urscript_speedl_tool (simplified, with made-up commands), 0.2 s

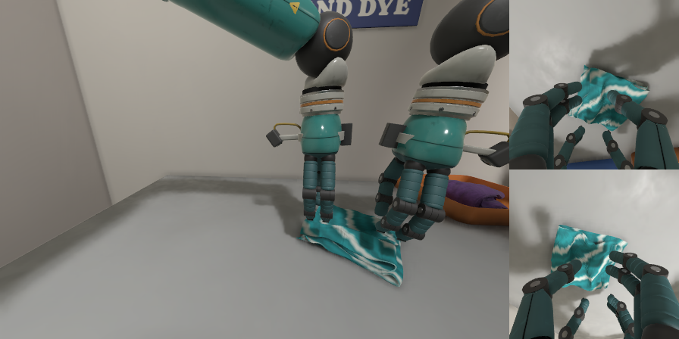R 203 144 227, -14 99 6, -36 0 -93, 37, tips 0 -27 145, 12 30 146, -12 24 146. L 109 143 259, 7 100 -4, 36 1 93, 36, tips 0 28 145, 12 -25 146, -12 -25 146. Base. Head 6 17. Camera 208, 0 29 96, 100 0 0

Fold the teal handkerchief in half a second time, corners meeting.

right: speedl(in_tool([-0.003, 0.003, -0.024, 0.03, 0.06, 0.04]), a=5)
right: rq_move(173)
right: set_thumb([0.000, 0.000, 0.000])
right: set_index([0.000, 0.000, 0.000])
right: set_middle([0.000, 0.000, 0.000])
left: speedl(in_tool([0.005, 0.002, -0.029, -0.02, 0.00, 0.00]), a=5)
left: rq_move(173)
left: set_thumb([0.000, 0.000, 0.000])
left: set_index([0.000, 0.000, 0.000])
left: set_middle([0.000, 0.000, 0.000])
set_base([0.000, 0.000, 0.00])
set_head([0.00, 0.00])
